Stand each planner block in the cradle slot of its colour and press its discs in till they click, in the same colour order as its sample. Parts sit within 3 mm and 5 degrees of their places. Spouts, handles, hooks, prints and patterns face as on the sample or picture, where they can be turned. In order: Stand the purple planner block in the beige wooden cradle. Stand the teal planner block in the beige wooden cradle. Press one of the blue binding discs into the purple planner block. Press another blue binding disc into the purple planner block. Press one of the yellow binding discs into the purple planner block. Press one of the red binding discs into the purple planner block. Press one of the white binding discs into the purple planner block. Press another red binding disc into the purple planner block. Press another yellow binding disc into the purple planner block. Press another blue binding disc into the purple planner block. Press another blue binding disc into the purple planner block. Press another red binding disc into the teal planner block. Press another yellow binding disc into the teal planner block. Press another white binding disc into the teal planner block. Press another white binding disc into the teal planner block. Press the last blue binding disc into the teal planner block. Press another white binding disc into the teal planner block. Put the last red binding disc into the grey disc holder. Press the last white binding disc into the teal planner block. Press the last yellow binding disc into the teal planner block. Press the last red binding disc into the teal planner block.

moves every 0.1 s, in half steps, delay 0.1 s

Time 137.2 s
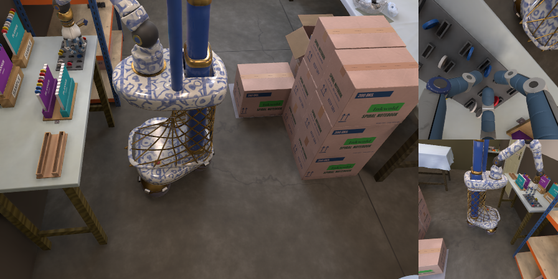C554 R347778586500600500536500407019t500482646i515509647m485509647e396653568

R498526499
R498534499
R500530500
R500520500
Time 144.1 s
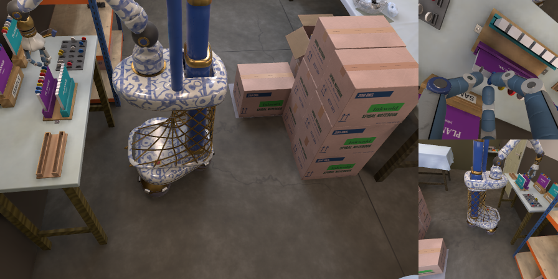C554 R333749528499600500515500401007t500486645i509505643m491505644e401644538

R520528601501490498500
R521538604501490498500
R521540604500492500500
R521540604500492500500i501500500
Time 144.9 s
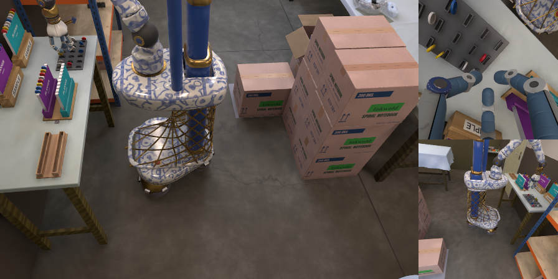C554 R341763571500600499529499404020t500482647i515509646m484509646e401646556

R520544601502490501500
R520542594502492501500
R515540582502492501500
R510538554
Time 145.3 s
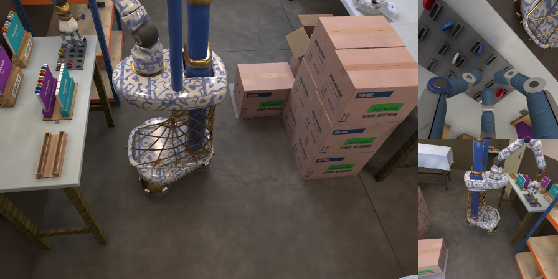C554 R345772591500600499535500406020t500482647i516509646m484509646e399651568

R506536529
R502522508
R501508503500500500500
hold
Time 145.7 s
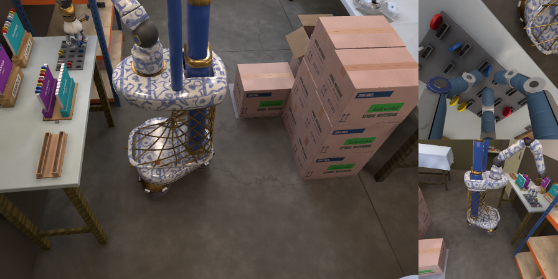C554 R346778597500600500536500407020t500482647i516509646m484509646e397656573

hold
R499512497
R499526497
R501532498
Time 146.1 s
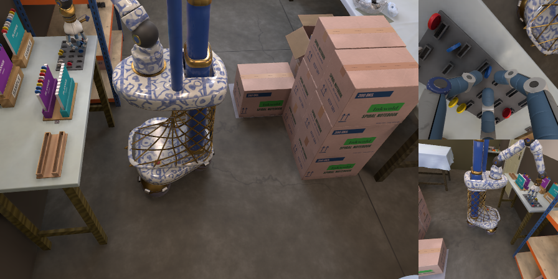C554 R346780597500600500537500407020t500482647i516509646m484509646e396656574

R500530500
R500518500
hold
hold
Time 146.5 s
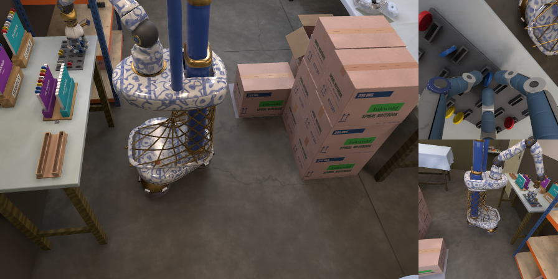C554 R346785597500600500536500407020t500482647i516509646m484509646e394659575

Rt500503500i498499500m502499500
R500500500t500505500i496498500m504498500
Rt500505500
Rt500505500i496498500m504498500
Rt500505500i496498500m504498500
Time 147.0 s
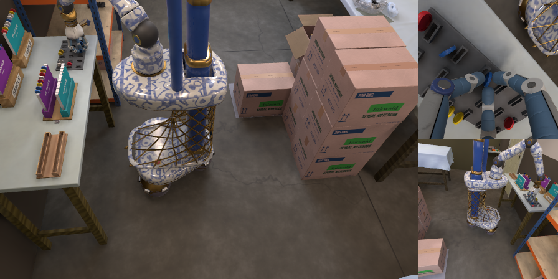C554 R346785597500600500536500407013t500486647i513507647m487507646e394659575

Rt500505500i496498500m504498500
Rt500501500i498498500m501500500
Rt500512493i485491490m515491490
Rt500523484i472483476m528483476
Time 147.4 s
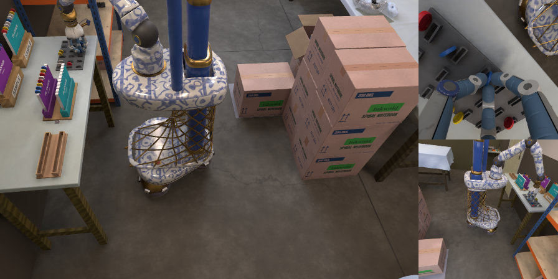C554 R346785597500600500536500407007t500490648i510507647m489507647e394659575

Rt500531476i465479464m536478464
R500498500i470478469m531483470
R500482500t500526480i474480471m529486472
R499462497
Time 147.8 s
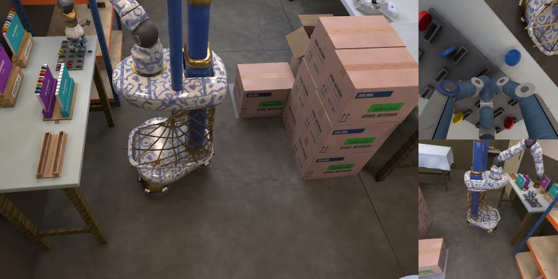C554 R346785597500600500536500407000t500494644i500505642m495499642e394659575

R497436485t500500502i505498504m498504505
R492424466500502500500i505497505
R485430434500508500500t500503501m500504504
R480446410501510498500t500505499i499496500m503502501
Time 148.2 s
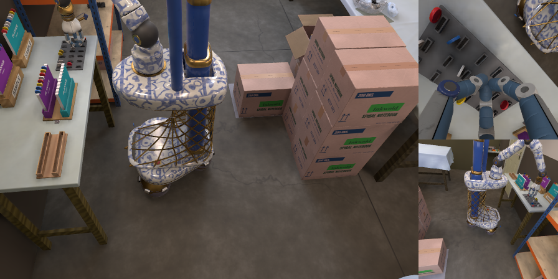C554 R346773593499600500536500407000t500491647i504506646m493501645e399653571

R477456399501512498500t500506498i495496497m505499498e505474436
R484472431t500506497i494495496m506498497e503484455
R495490472
hold
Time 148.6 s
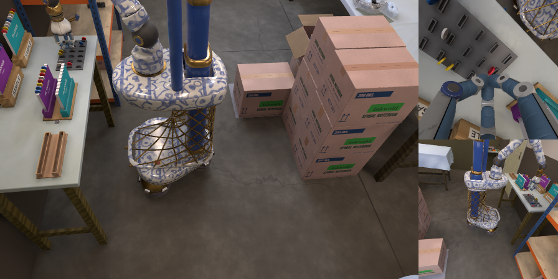C554 R342764575500600501529501404000t500493648i506505647m493503647e400647559

R500500500500500500500
hold
hold
hold
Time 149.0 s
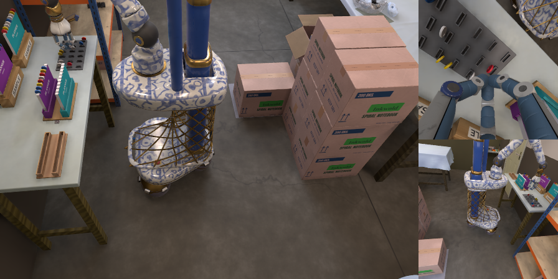C554 R342764575500600501529501404000t500493648i505505647m493503647e401647559

hold
hold
Rt500505497
R500492500
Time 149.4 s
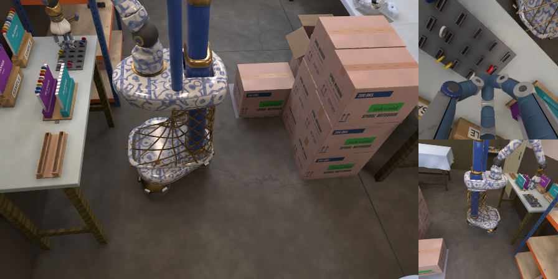C554 R342764575500600501529501404000t500493648i505505647m493503647e401647559

R500476500m505499498
R500450500
R504422498i495496497
R509410492500504500500
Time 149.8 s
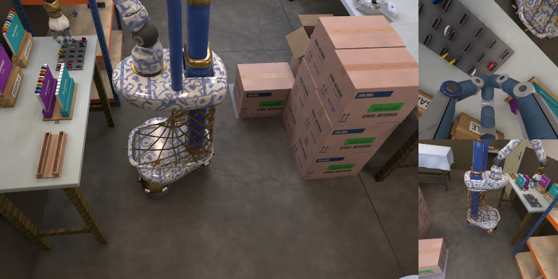C554 R342757575500600501529501404000t500493647i505504647m493503647e403645558

R518420476500512500500
R529440461500522500500t500505498
R539460448498530499500
R545474441498536499500m504499498
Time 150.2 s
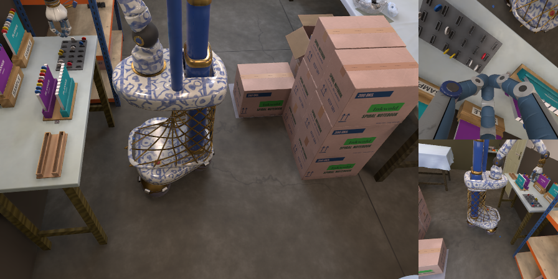C554 R346742569499600501519501402000t500493647i505504647m493503647e414638552

R549480434499538497500
R551480430499540497500t500504497
R551480430498540499500
R550480432500538500500i496495497
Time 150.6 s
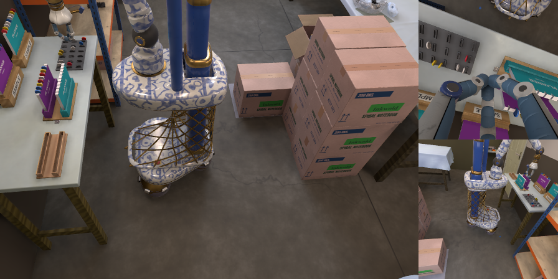C554 R357737555500600501490501400000t500493647i505505647m493503647e425634545

R548482436500536500500
R543484442498532499500
R532488456498526499500t500505498
R520492472498516499500
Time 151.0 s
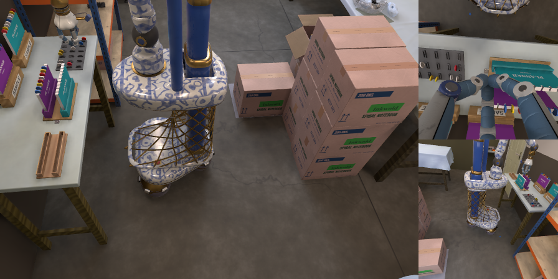C554 R366734542499600500467500406000t500492647i506504647m493503646e437631540

hold
R502498497498502499500
hold
Rm504499498
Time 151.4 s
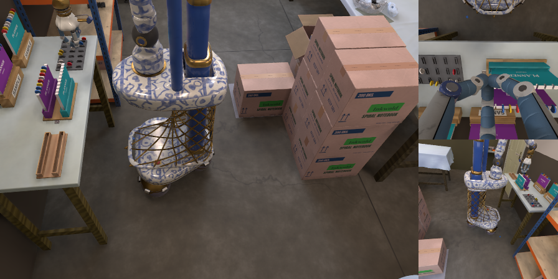C554 R368733540500600500461500408000t500492647i506504647m493503646e440631539

Ri496496497 B498499500
B492497500
B481493500
B469489500
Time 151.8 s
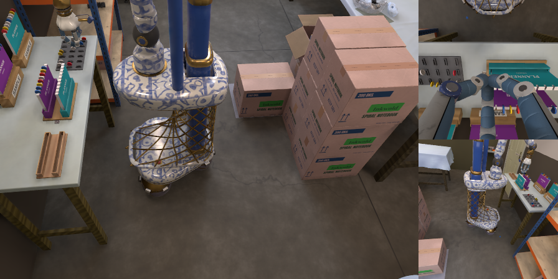C554 R370733541500600500462500408000t500492647i506504647m493503646e441631540

B459485500
B452482500
B446480500
B443479500
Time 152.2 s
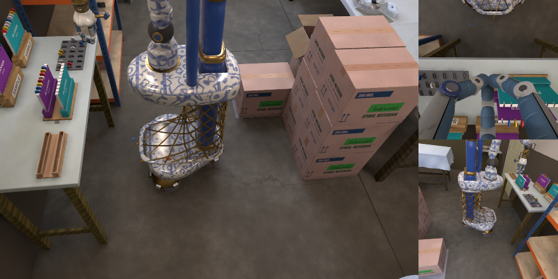C554 R386733550500600500462500408000t500492647i506504647m493503646e456631548

B442479500
B444480500
B450482500
B457484500
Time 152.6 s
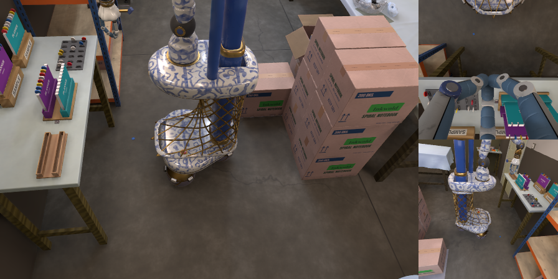C554 R409733561500600500462499408000t500492647i506504647m493503646e478631559

B466487500
B476491500
B488496500
hold
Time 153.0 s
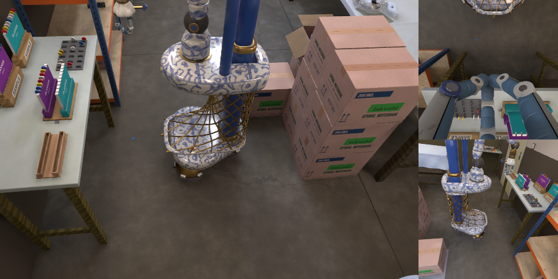C554 R422733568499600500462499408000t500492647i506504647m493503646e492631567

hold
hold
hold
Rt500503498i497497498m503499499
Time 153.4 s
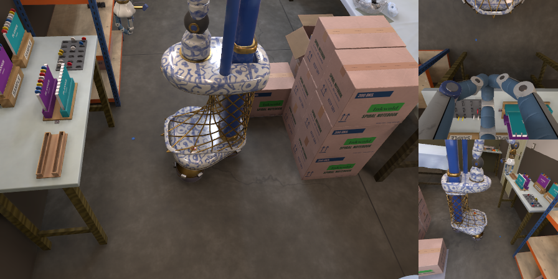C554 R421733568500600500462500408000t500492647i506504647m493503646e493631567

Rt500488504i510504504m491506504
Rt500466507i530516508m470519508
Rt500439504i553530504m448531504
Rt500438495i555532496m447531497
Rt500459492i539523492m463521493
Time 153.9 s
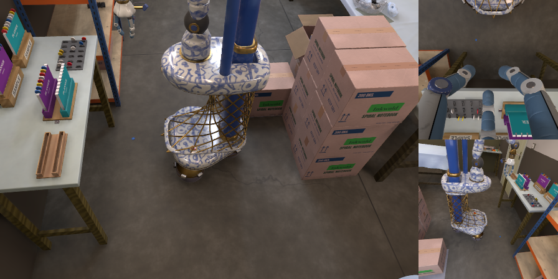C554 R421733568500600500462500408061t500459655i532518655m467519654e493631567

Ri521512493m480511493
Ri508505497
Rt500498499m497502498
hold
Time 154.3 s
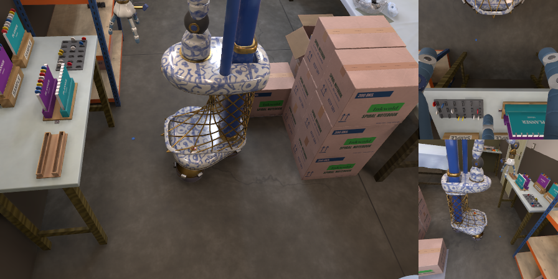C554 R421733568500600500462500408142t500418647i571540647m430540647e493631567

R500504500
R500514500e500514500
R500526500t500501500e502528501
R500536500e503540499
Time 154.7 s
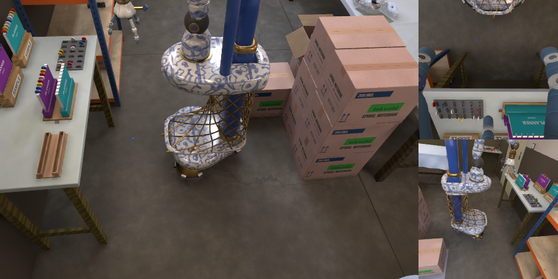C554 R421734568500600500462500408142t500417646i571541647m429541646e493632567

R500544500e500542500
R500554500e495544501
R500552500e495544501
R500546500e498544499
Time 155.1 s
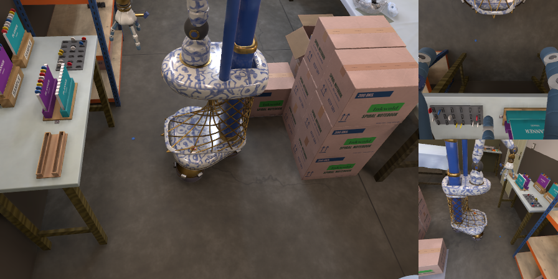C554 R421744567500600500462500408142t500418646i571541647m429541646e492640567

R500542500e501544498
R500542500e500544500
R500542500e500544500
R500544500e500544500
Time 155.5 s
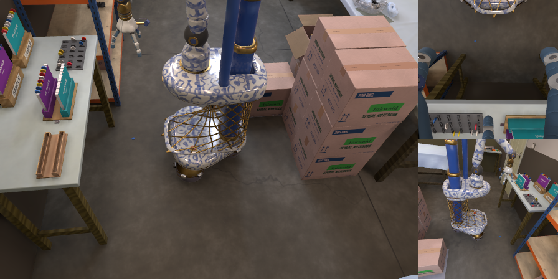C554 R421753568500600500462500408142t500418646i571541647m429541646e492650567

R500542500e502544501
R500542500e500544500
R500542500e500544500
R499544502e500544500
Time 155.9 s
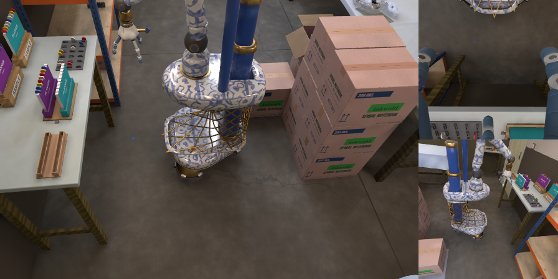C554 R421762567500600500462500408142t500418646i571541647m429541646e492659567

R500542500e500544500
R500544500e500544500
R500544500e500544500
R500542500e500544500
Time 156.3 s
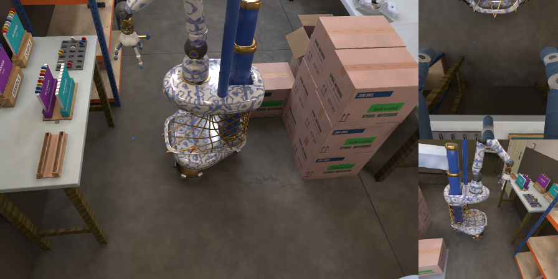C554 R421771568500600500462500408142t500418646i571541647m429541646e492668567

R500542500e500542500
R500540500e501542498
R500536500e503542499
R500528500e507542500
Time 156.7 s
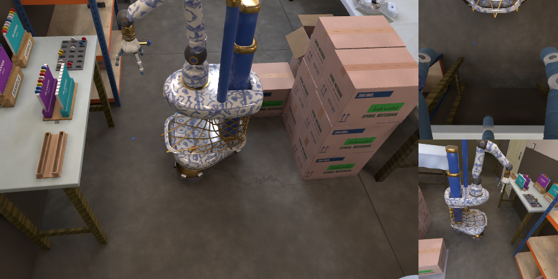C554 R421780567500600500462500408142t500418646i571541647m429541646e492677567

R500518500e505528499
hold
hold
hold
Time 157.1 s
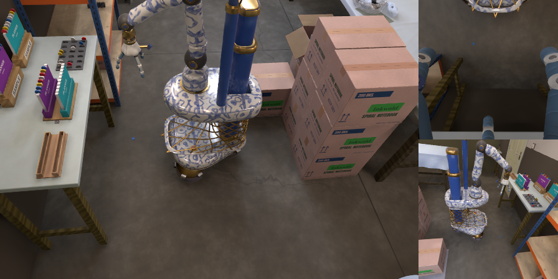C554 R421784568500600500462500408142t500418646i571541647m429541646e493683567

hold
hold
R500504500
R500512500e500512500
R500524500e502526501
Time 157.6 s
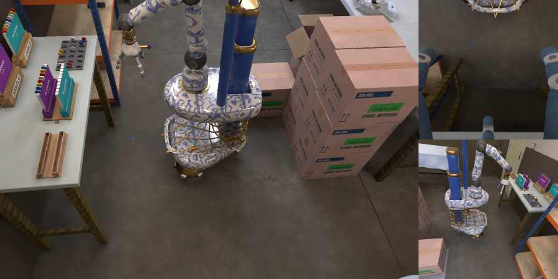C554 R421785568500600500462500408142t500418646i571541647m429541646e493683567

R500534500e502538501
R500542500e500542500
R500552500e496544500
R500556500e495544501
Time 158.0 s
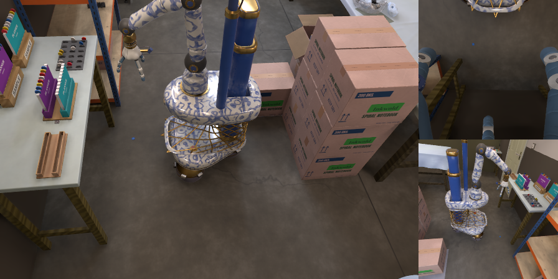C554 R421791568500600500462500408142t500418646i571541647m429541646e493689567

R500548500e497544501
R500542500e500544500
R500542500e500544500
R500544500e500544500
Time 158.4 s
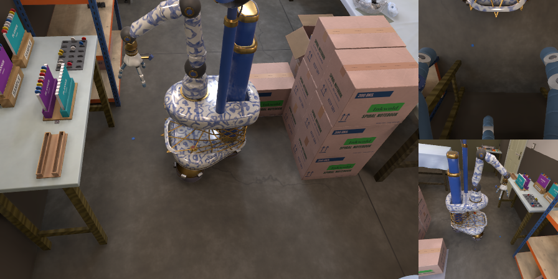C554 R421802568500600500462500408142t500418646i571541647m429541646e492698567

R500546500e500544500
R500546500e500544500
R500542500e500544500
R500540500e502542501
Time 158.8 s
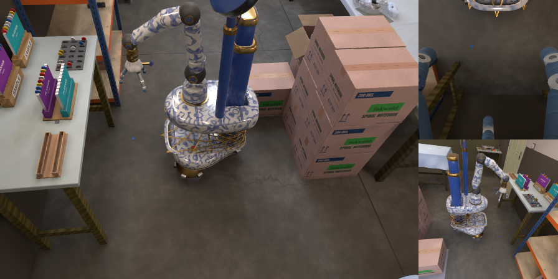C554 R421811568500600500462500408142t500418646i571541647m429541646e492708567

R500542500e500542500
R500544500e500542500
R500542500e500542500
R500540500e503542499
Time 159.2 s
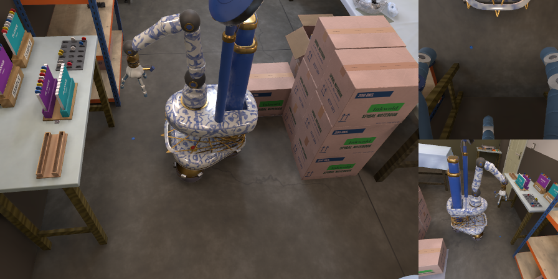C554 R421820568500600500462500408142t500418646i571541647m429541646e492717567

R500542500e501544498
R500542500e500544500
R500542500e500542500
R500538500e503542499
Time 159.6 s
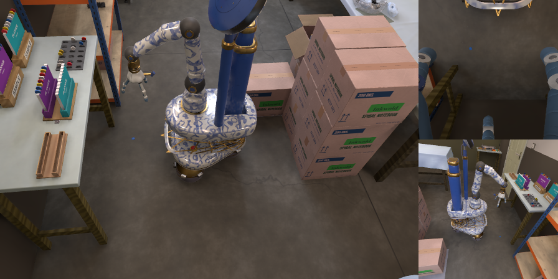C554 R421829568500600500461500408142t500418646i571541647m429541646e492726567

R500532500e507542500
R500520500e507532500
R500510500
hold
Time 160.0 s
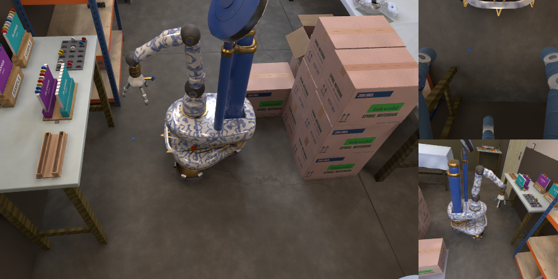C554 R421836567500600500462500408142t500418646i571541647m429541646e493734567

hold
R500500500
hold
R499502502t500503500i498499499m502499500
R494512510t500509500i493496499m507496500
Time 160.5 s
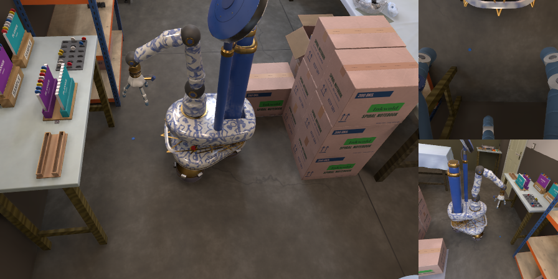C554 R421836568500600500462500408142t500418646i571541647m429541646e493734567

R487524523t500512500i490494499m511494500
R475544539t500511500i490495500m510494500
R467560553t500508500i490494500m510494500
R462572561t500506500i489494500m510494500
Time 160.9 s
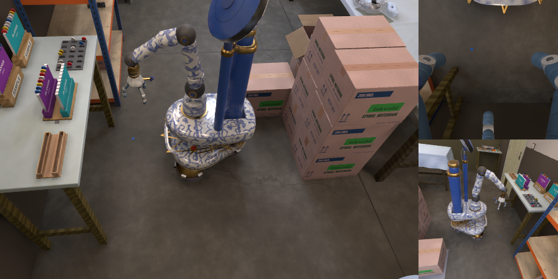C554 R418843573500600499462500408121t500432647i560535647m441534647e488735568

R462576566t500504500i490494500m510494500
R460580565t500505500i490494500m510494500
R461584563t500506500i490494500m510494500
R464588555t500508500i490494500m510494500
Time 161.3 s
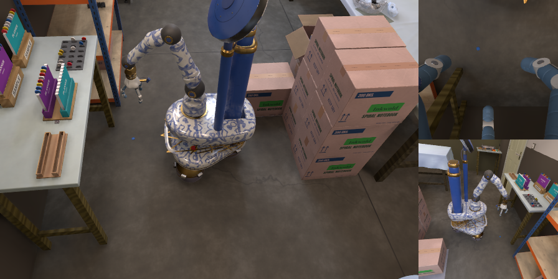C554 R410859587500600499462500408098t500438647i548527647m453527647e470739575

R465594549t500509500i490494497m510494496
R467598541t500509500i490494493m510494492
R469602533t500509500i489494489m511494488
R473606524t500509499i489494489m511494490
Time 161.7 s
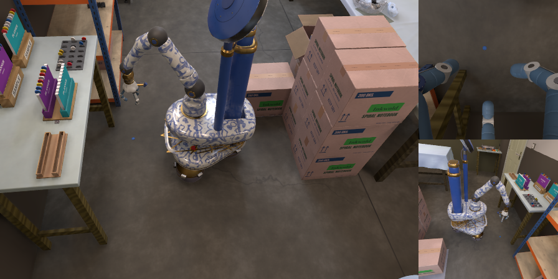C554 R403878596501600499461500408070t500449647i534520642m466519641e453750583

R475608516t500511494i490495493m510494494
R479608509t500512489i492495496m508495497
R482610503t500512488i498499499m502499499
R482610499t500511491i497498499m503499499
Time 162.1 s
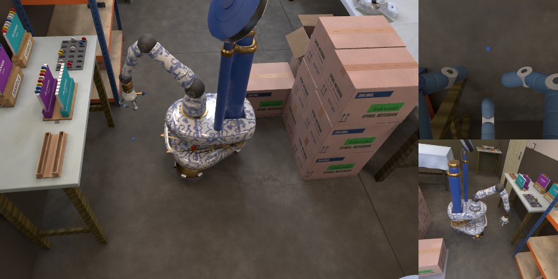C554 R398901600501600500461500408043t500464639i523513633m477513633e438765589

R483610497t500508496i498499500
R484610496t500507499m502499500
R486610497t500498503i498499499m503498499
R483610497t500502500i489494494m511493494
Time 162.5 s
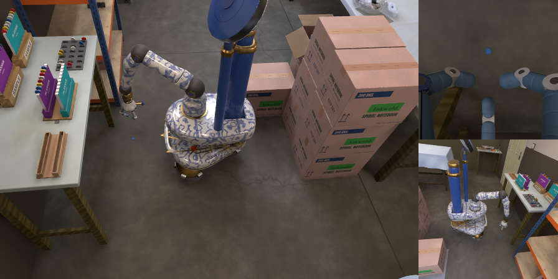C554 R394924599500600500461500408034t500474633i521512633m479512633e426784591

R483610497t500497499i499500500m499500500
R483606497t500504498i502501501m497502501
R485598498
R489584498
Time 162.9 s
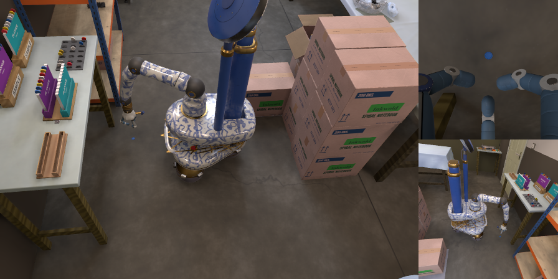C554 R391947599500600500461500408031t500474633i519511632m481511632e420805592

R492568498
R496558500
R496552500
R498548499
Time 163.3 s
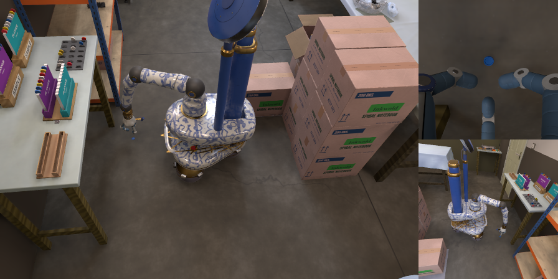C554 R390961599500600500461500408032t500476632i520512632m479512632e419821592

R500540500
R500524500
R500508500
hold
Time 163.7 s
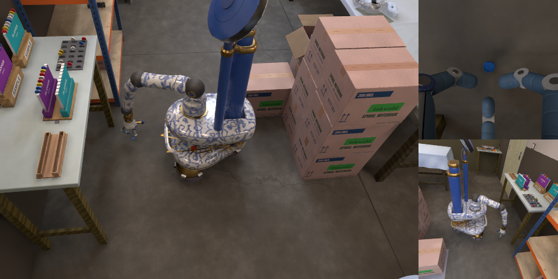C554 R390968599500600500461500408032t500476632i520512632m479512632e419829592

hold
R499514502
R497530501
R498540499
R498542499
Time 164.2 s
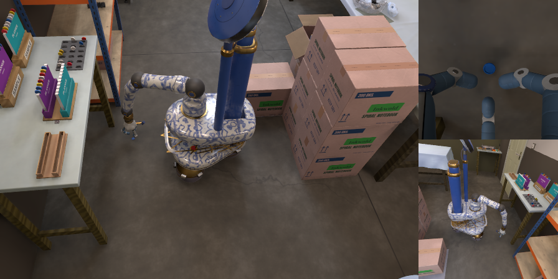C554 R389971599500600500461500408032t500476632i520512632m479512632e420833592

R500538500
R500528500
R500524500
R500522500
